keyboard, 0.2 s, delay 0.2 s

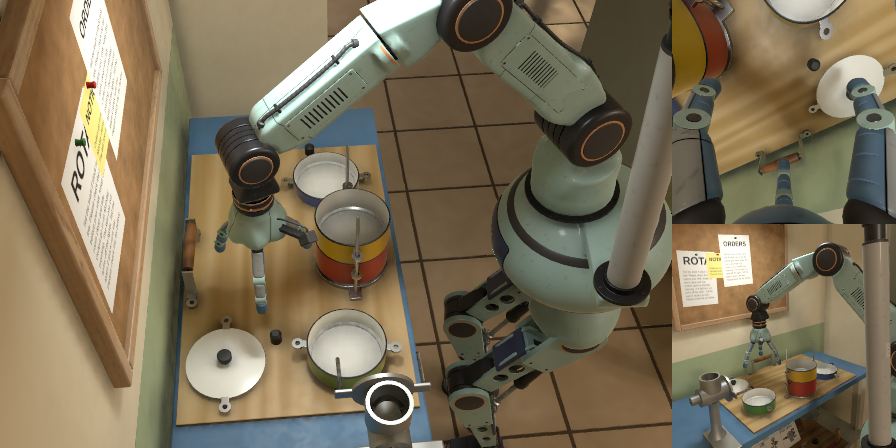R -119 963 729, 1 100 0, -84 1 -54, 142, tips 0 -82 147, 71 41 147, -71 41 147. Base. Camera 1095, 0 76 65, 100 0 0

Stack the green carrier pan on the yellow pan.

> d15 f9 s19 q21
